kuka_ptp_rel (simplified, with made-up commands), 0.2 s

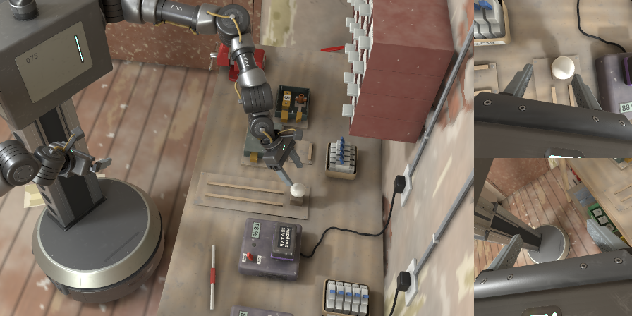R joints 75 45 -61 131 -65 25 -101, 354 -97 283, -30 69 -66, 94 32 -10, 110. L joints 90 31 -115 71 -47 -22 -36, 740 343 107, 56 15 -82, 26 -97 0, 68. Torso joints 785. Base. Camera 1265 -528 1431, -41 47 -78, 74 67 1

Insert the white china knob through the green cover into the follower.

R: PTP_REL {A1 0.04, A2 -0.09, A3 0.00, A4 0.08, A5 0.00, A6 -0.08, A7 0.15}
L: PTP_REL {A1 -0.90, A2 -3.57, A3 0.33, A4 -7.16, A5 0.73, A6 3.16, A7 -2.33}
